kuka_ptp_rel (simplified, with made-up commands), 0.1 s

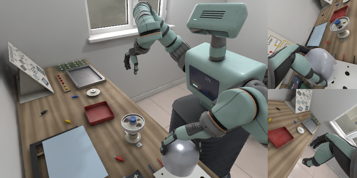R joints 148 50 -100 104 -124 148 -90, 451 -121 277, -1 0 -100, 20 -98 0, 44, tips 13 12 105, 18 68 105, 4 69 105. L joints 49 82 -1 130 118 -102 64, 456 260 193, 0 -1 -100, -91 41 -1, 81, tips 12 12 102, 18 -90 103, 3 -90 104. Torso joints 144. Base. Camera 696 475 591, -33 -77 -54, -92 39 0

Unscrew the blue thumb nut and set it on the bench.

R: PTP_REL {A1 -0.77, A2 -4.67, A3 -1.45, A4 -4.92, A5 2.18, A6 -0.23, A7 3.14}
R: GRIP(45.9)
L: PTP_REL {A1 -3.03, A2 0.08, A3 3.43, A4 -0.57, A5 0.89, A6 -0.36, A7 -1.66}
L: GRIP(74.5)
SET_torso({t1 -0.8})
